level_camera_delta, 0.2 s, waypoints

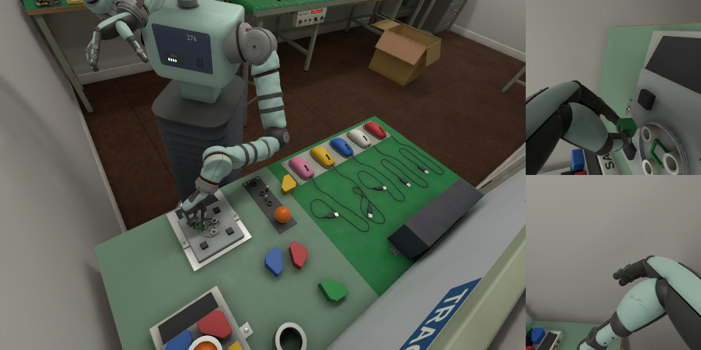R -282 282 517, 36 53 -77, -91 0 -42, 81, tips 13 -10 103, 18 89 104, 3 90 105. L -133 675 337, 22 86 -46, 90 1 44, 5, tips 13 -26 104, 13 -51 106, 5 -37 56. Base. Camera 742, 7 78 62, 100 -9 0

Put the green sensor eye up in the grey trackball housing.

R500500500 L528501509500487499495t500496498i500504498m500500500 B500500500
